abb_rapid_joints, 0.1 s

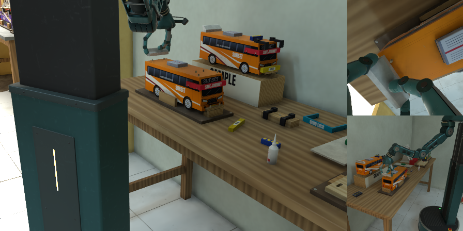R joints -21 47 65 -10 -73 -165, 645 200 188, 0 0 -100, -99 -11 0, 78, tips 0 -58 153, -17 -10 136, -56 32 152. Torso joints 725. Base. Camera -679 -536 481, 83 42 -36, 46 -89 3
MoveAbsJ [-21.2,47.3,64.7,-10.1,-73.3,-165.5], vmax, fine, tool0;
g_MoveTo 78.1;
Set_thumb [0.0,-57.7,152.5];
Set_index [-17.3,-10.0,136.0];
Set_middle [-55.8,32.2,152.2];
Set_torso [724.9];
Set_base [0.0,0.0,0.0];

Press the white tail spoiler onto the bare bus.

MoveAbsJ [-21.2,46.7,64.4,-10.1,-72.3,-165.4], vmax, fine, tool0;
g_MoveTo 63.1;
Set_thumb [-1.0,-30.4,149.3];
Set_index [-17.2,-9.9,135.0];
Set_middle [-14.9,21.3,146.2];
